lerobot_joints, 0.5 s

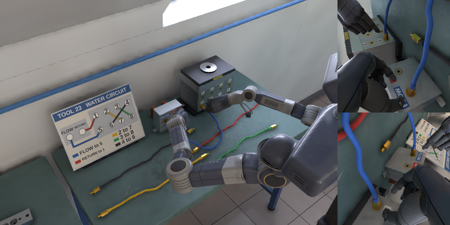R joints 27 47 -61 67 59 -38 -94, 686 -81 93, 81 -7 -58, 0 99 -12, 19, tips 15 23 125, 15 71 125, 6 44 74, -10 40 66, -21 39 59. L joints 42 71 -96 69 99 -23 -102, 688 159 119, 81 6 -58, 0 99 12, 19, tips 14 -24 124, 15 -71 125, 6 -43 72, -10 -40 64, -22 -39 56. Torso joints 656. Base. Camera -260 851 1220, 61 -43 -67, -58 -82 0
{"right_j1.pos": 27.2, "right_j2.pos": 47.5, "right_j3.pos": -61.4, "right_j4.pos": 66.9, "right_j5.pos": 58.6, "right_j6.pos": -37.6, "right_j7.pos": -94.0, "right_grip.pos": 20, "right_thumb_x.pos": 14.9, "right_thumb_y.pos": 23.2, "right_thumb_z.pos": 124.6, "right_index_x.pos": 15.3, "right_index_y.pos": 70.9, "right_index_z.pos": 125.3, "right_middle_x.pos": 6.4, "right_middle_y.pos": 43.5, "right_middle_z.pos": 74.0, "right_ring_x.pos": -9.7, "right_ring_y.pos": 40.2, "right_ring_z.pos": 66.3, "right_little_x.pos": -21.2, "right_little_y.pos": 39.5, "right_little_z.pos": 58.8, "left_j1.pos": 42.2, "left_j2.pos": 71.1, "left_j3.pos": -95.6, "left_j4.pos": 68.7, "left_j5.pos": 99.0, "left_j6.pos": -22.6, "left_j7.pos": -101.8, "left_grip.pos": 19, "left_thumb_x.pos": 14.4, "left_thumb_y.pos": -23.6, "left_thumb_z.pos": 123.9, "left_index_x.pos": 15.3, "left_index_y.pos": -71.2, "left_index_z.pos": 125.1, "left_middle_x.pos": 6.4, "left_middle_y.pos": -43.2, "left_middle_z.pos": 72.1, "left_ring_x.pos": -9.8, "left_ring_y.pos": -40.3, "left_ring_z.pos": 63.6, "left_little_x.pos": -21.7, "left_little_y.pos": -39.5, "left_little_z.pos": 56.5, "t1.pos": 655.9, "forward.pos": 0.0, "left.pos": 0.0, "turn_left.pos": 0.0}

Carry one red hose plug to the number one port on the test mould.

{"right_j1.pos": 27.1, "right_j2.pos": 47.7, "right_j3.pos": -61.3, "right_j4.pos": 67.0, "right_j5.pos": 58.5, "right_j6.pos": -37.8, "right_j7.pos": -93.7, "right_grip.pos": 20, "right_thumb_x.pos": 14.8, "right_thumb_y.pos": 23.3, "right_thumb_z.pos": 124.6, "right_index_x.pos": 15.2, "right_index_y.pos": 70.5, "right_index_z.pos": 125.3, "right_middle_x.pos": 6.3, "right_middle_y.pos": 43.3, "right_middle_z.pos": 74.0, "right_ring_x.pos": -9.8, "right_ring_y.pos": 39.7, "right_ring_z.pos": 65.8, "right_little_x.pos": -21.5, "right_little_y.pos": 39.5, "right_little_z.pos": 59.3, "left_j1.pos": 42.3, "left_j2.pos": 71.3, "left_j3.pos": -95.6, "left_j4.pos": 68.8, "left_j5.pos": 99.0, "left_j6.pos": -22.8, "left_j7.pos": -101.6, "left_grip.pos": 19, "left_thumb_x.pos": 15.3, "left_thumb_y.pos": -23.2, "left_thumb_z.pos": 124.7, "left_index_x.pos": 15.3, "left_index_y.pos": -70.1, "left_index_z.pos": 125.0, "left_middle_x.pos": 6.4, "left_middle_y.pos": -43.2, "left_middle_z.pos": 74.1, "left_ring_x.pos": -9.8, "left_ring_y.pos": -40.4, "left_ring_z.pos": 66.2, "left_little_x.pos": -21.7, "left_little_y.pos": -39.3, "left_little_z.pos": 59.2, "t1.pos": 655.2, "forward.pos": -0.1, "left.pos": 0.0, "turn_left.pos": 0.0}
